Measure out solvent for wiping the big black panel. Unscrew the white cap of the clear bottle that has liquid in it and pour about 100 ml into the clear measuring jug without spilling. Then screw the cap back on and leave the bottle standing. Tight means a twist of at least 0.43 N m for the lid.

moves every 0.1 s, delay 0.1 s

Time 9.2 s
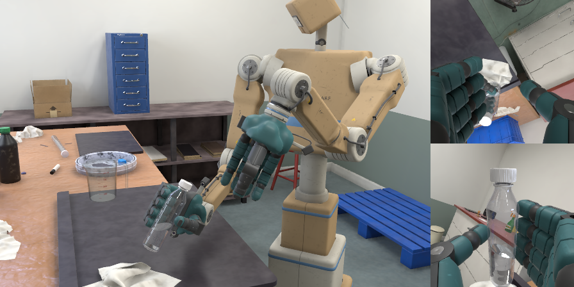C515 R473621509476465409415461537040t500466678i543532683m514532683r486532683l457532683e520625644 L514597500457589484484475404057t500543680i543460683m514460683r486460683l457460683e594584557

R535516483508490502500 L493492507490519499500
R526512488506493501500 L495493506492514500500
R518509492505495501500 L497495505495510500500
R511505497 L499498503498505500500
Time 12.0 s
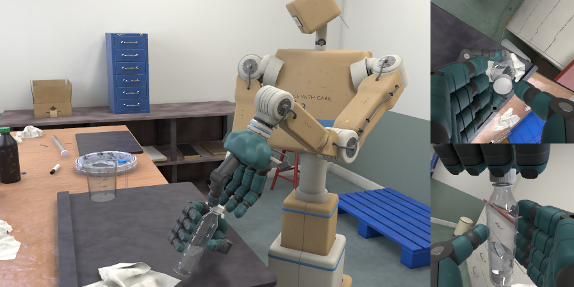C515 R490630499492477403412456517040t500466679i543532683m514532683r486532683l457532683e524624639 L503607502453587484453460422038t500532679i543468683m514468683r486468683l457468683e590586563

L500502501
hold
Lt500501500
hold
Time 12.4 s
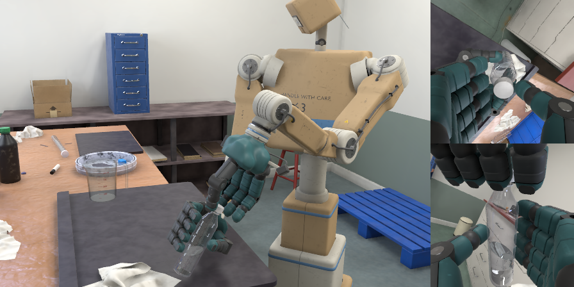C515 R490630499492477403412456517040t500466679i543532683m514532683r486532683l457532683e524624639 L502609502453587483453459422041t500534681i543468684m514468684r486468684l457468684e589587563

Lt500496500i500504500m500504500r500504500l500504500
L501499501t500494500i500506500m500506500r500506500l500506500
L501500501
L501500501t500494500i500506500m500506500r500506500l500506500
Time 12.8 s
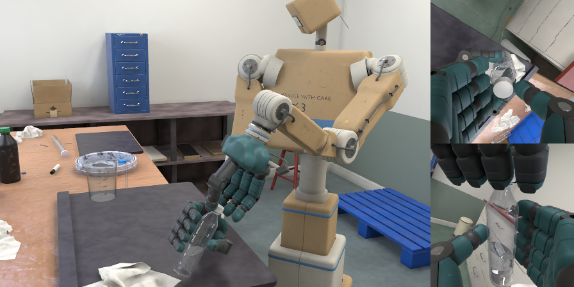C515 R490630499492477403412456517040t500466679i543532683m514532683r486532683l457532683e524624639 L502609502453587483453459422036t500533681i543471684m514471684r486471684l457471684e589587563

L501500501t500499500i500505500m500505500r500505500l500505500
Li500505500m500505500r500505500l500505500
L502499502i500505500m500505500r500505500l500505500
Li500505500m500505500r500505500l500505500
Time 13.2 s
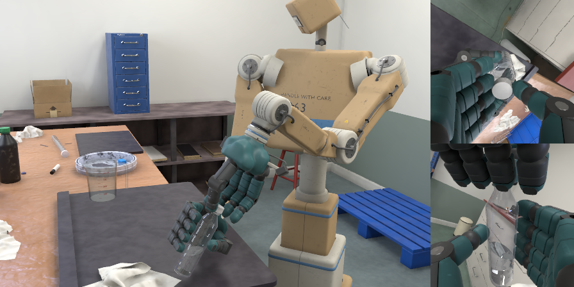C515 R490630499493477403412456517040t500466679i543531683m514531683r486531683l457531683e524624639 L501610502453587483453459422027t500530681i543477684m514477684r486477684l457477684e589587563

Li500506500m500506500r500500499l500506500
Li500506500m500500499r500499500l500506500
Li500506500m500499500l500506500
hold
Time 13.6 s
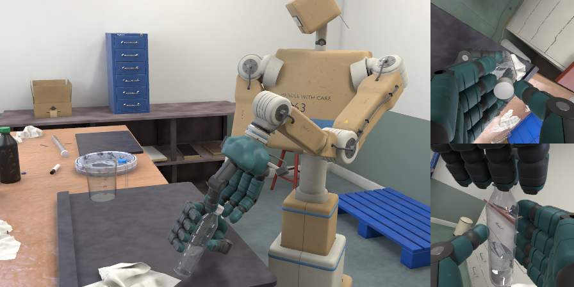C515 R490630499492477403412456517040t500466679i543531683m514531683r486531683l457531683e524624639 L502610502453587483453459422025t500531681i543481684m514481684r486481684l457481684e589587563

hold
Li500507499l500507499
hold
hold
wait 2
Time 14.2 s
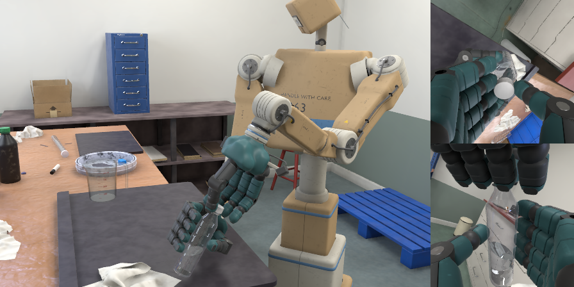C515 R490630499492477403412456517040t500466679i543531683m514531683r486531683l457531683e524624639 L502610502453587483453459422025t500532681i543481684m514481684r486481684l457481684e589587563

hold
Li500503499l500502499
Rt500522494 Lt500487496i500506498m500506498r500506498l500506498
Lt500477491i500511496m500511496r500511496l500511496
Lt500470487i500514495m500514495r500514495l500514495
Lt500471488
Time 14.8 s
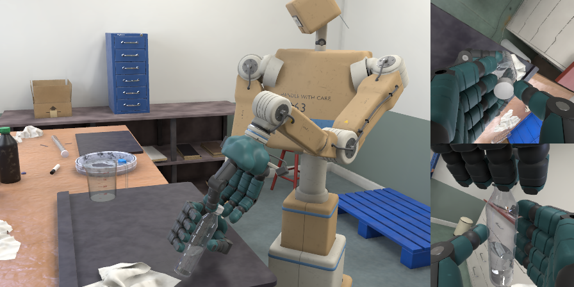C515 R490630499492477403412456517040t500466679i543531683m514531683r486531683l457531683e524624639 L502610502453587483453459422022t500530680i543482684m514482684r486482684l457482684e589587563

Lm500514495r500514495
L502498501501498501500t500473489
L501498501505489502500
L501498501510479504500
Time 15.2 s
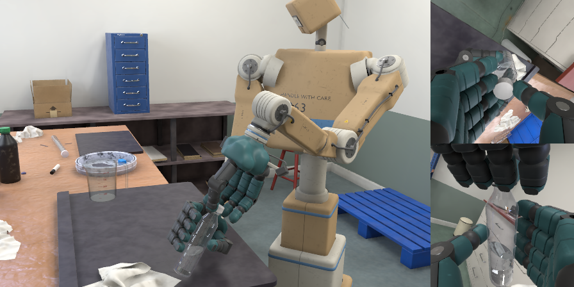C515 R490630499493477403412455517040t500465679i543531683m514531683r486531683l457531683e524624639 L501610502453587484454460421021t500529680i543482684m514482684r486482684l457483684e589587563

L501498501515471506500
L501498501519464508500
L502497501522459509500
Rt500520496i500486496m500486496r500486496l500486496 L502497501523456509500
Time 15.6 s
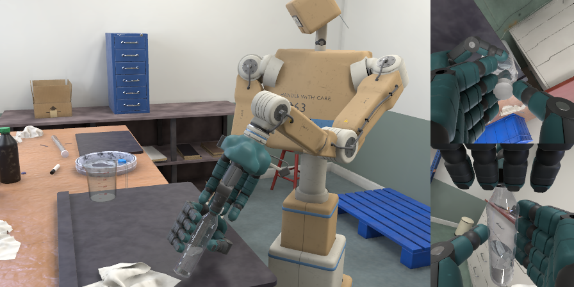C515 R490630499494477403412455516039t500467678i543532683m514532683r486532683l457532683e523624639 L501610502453587484491477403020t500529680i543483684m514483684r486482684l457483684e589586563

L502497501523455509500
L501497501521460508500
L501497501512476505500
Rt500523494i500489497m500489497r500489497l500489497
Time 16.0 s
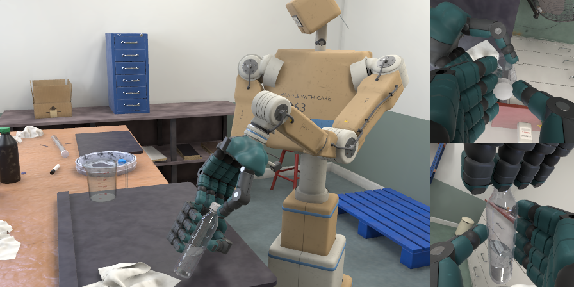C515 R490630499493477403412456516040t500465680i543530683m514530683r486530683l457530683e523624639 L501610502453587484550511414020t500529679i543483684m514483684r486482684l457483684e589587563

L502498501500499500500
R502498501500501501500
hold
L502497502500500500500
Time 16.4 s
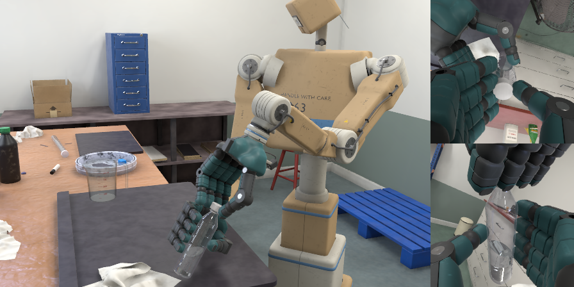C515 R490630499492477403412456517040t500465680i543530683m514530683r486530683l457530683e524624639 L501609502453587483556515419020t500529679i543483684m514483684r486482684l457483684e589587563

Rt500521495i500490497m500490497r500490497l500490497 L502497502502497501500t500475491i500512495m500513495r500512495l500512495
Rt500517496i500492497m500492497r500492497l500492497 L501497501508484503500t500479493i500510496m500511496r500511496l500510496
Rt500514497i500493498m500493498r500493498l500493498 L501497501515471505500t500482494i500509496m500510496r500510496l500509496
Rt500513497i500494498m500494498r500494498l500494498 L501497501520462507500t500484495i500508497m500509497r500509497l500508497
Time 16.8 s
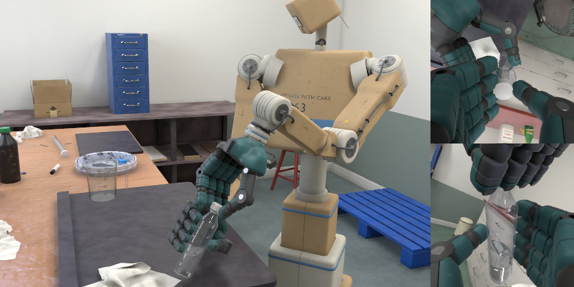C515 R490630499492477403412456517040t500465680i543530683m514530683r486530683l457530683e524624639 L501609502453586484563521425021t500529680i543483684m514483684r486482684l457483684e589587563

Rt500511497 L502497501523457508500t500485495m500508497r500508497
Rt500511498i500494499m500494499r500494499l500494499 L502497500524455509500i500507497l500507497
Rt500510498i500495499m500495499r500495499l500495499 L502497500524455509500t500486496i500507498l500507498
L503498501524455509500i500506498m500507498r500507498l500506498
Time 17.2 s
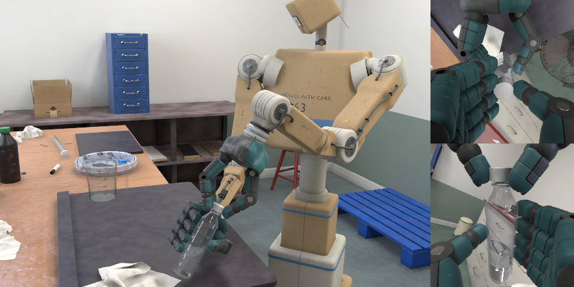C515 R490630499492477403412456517041t500464680i543531683m514531683r486531683l457531683e524624639 L501609502453587483588545485021t500530680i543483684m514483684r486483684l457483684e589586563

Rt500510498 L503498501524455508500
Rt500509498 L503498501525455508500t500487496m500506498
L503498501525455509500
L503498501524455509500
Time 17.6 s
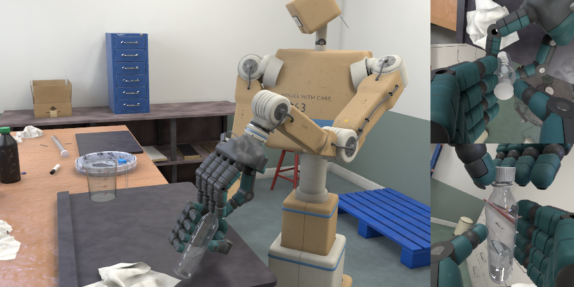C515 R490630499492477403412456517042t500463680i543531683m514531683r486531683l457531683e524624639 L501609501453587483567547557022t500530680i543483684m514483684r486483684l457483684e589586563

L503498501524455509500r500506498
Ri500495499r500495499l500495499 L503498502525455509500
L503498502525455509500
L503498502525455509500
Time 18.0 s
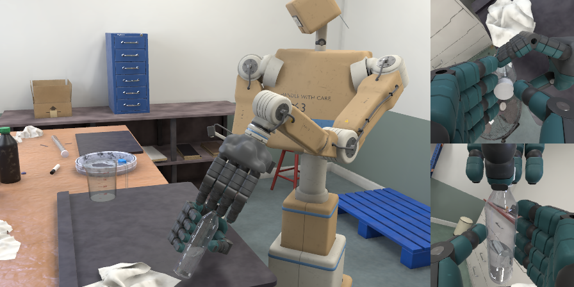C515 R490630499492477403412456518042t500463680i543531683m514531683r486531683l457531683e524624639 L501609501453586483506523597022t500530680i543483684m514483684r486483684l457483684e589586563

L502498502525456509500
L502498503524456509500
L502498503524455509500
L502498503525455509500
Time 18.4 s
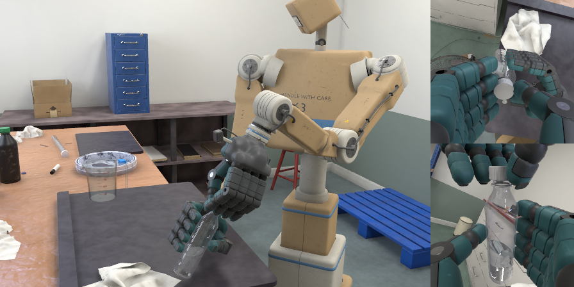C515 R490630499492477403412456518042t500463680i543531683m514531683r486531683l457531683e524624639 L502609501453587483443485581022t500530680i543483684m514483684r486483684l457483684e590587563

L502497503525456509500
L502497502524456509500
L501497502524456509500
L501498502522459509500
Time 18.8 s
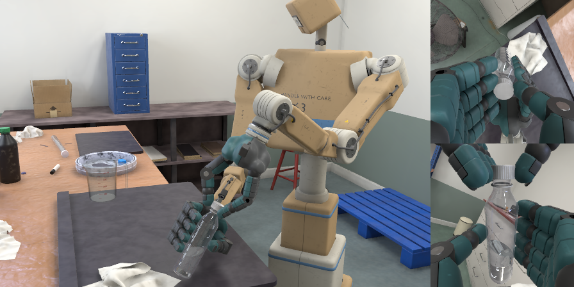C515 R490630499492477403412456518042t500463680i543531683m514531683r486531683l457531683e524624639 L502609501453587483412456518022t500530680i543483684m514483684r486483684l457483684e590587563

L502497502518466507500
R502497501 L505493503510480504500
L508486504
L513479505
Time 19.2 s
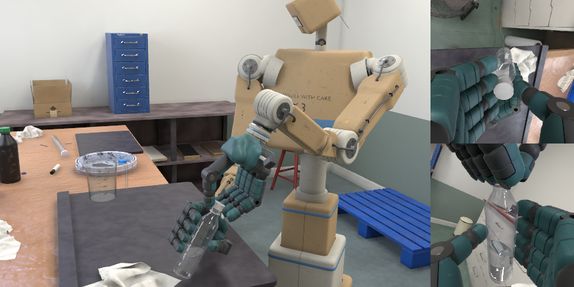C515 R490630499492477403412456518043t500463680i543531683m514531683r486531683l457531683e524624639 L502608502453586483421450464022t500530680i543483684m514483684r486483684l457483684e590587563

L515474505
L515474505
L512479504
L507488503
